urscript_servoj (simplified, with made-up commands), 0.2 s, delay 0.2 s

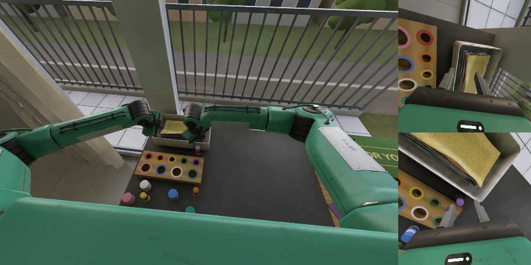R joints 74 10 -95 93 64 -86 42, 539 49 127, 15 -7 -99, 68 -72 15, 46. L joints 56 54 -73 116 50 -76 -31, 567 248 153, 37 -3 -93, 93 -4 37, 50. Torso joints 641. Base. Head 5 52. Camera 130 8 723, 61 5 -79, 9 -100 0
right: servoj([1.2867, 0.1784, -1.6649, 1.6247, 1.1211, -1.5004, 0.7345])
right: rq_move(149)
left: servoj([0.9815, 0.9399, -1.2707, 2.0228, 0.8691, -1.3344, -0.5406])
left: rq_move(139)
set_torso([0.641])
set_base([0.000, 0.000, 0.0000])
set_head([0.0876, 0.9083])

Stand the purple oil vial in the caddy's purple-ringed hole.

right: servoj([1.2395, 0.1848, -1.6227, 1.5856, 1.1618, -1.4970, 0.9450])
left: servoj([0.9825, 0.9401, -1.2702, 2.0236, 0.8701, -1.3357, -0.5406])
set_base([0.000, 0.000, -0.0001])
